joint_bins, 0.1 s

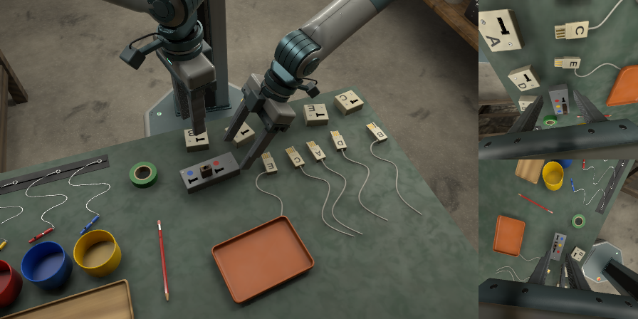R joints 110 17 -104 77 -69 87 -54, 682 -67 206, 0 0 -100, -93 -36 0, 37. L joints 99 29 -112 97 -76 42 -15, 656 23 56, 12 -48 -87, 97 25 0, 78. Torso joints 643. Camera 1198 -74 770, -58 11 -81, 19 98 -1

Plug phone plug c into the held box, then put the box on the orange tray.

128 128 128 128 128 128 128 74 126 125 127 126 127 126 129 155 128
